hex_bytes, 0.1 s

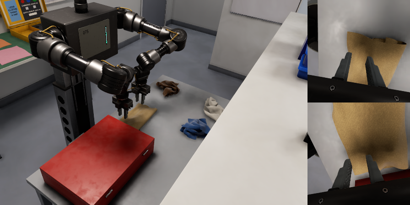R -117 883 1037, 1 100 2, 83 0 -56, 31. L -27 882 1179, -1 100 -3, 83 0 -55, 31. Base. Camera 941, 4 60 80, 100 -7 0

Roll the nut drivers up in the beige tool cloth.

7FE7EE840800800800B7A8077E2844800800800B8E800800800
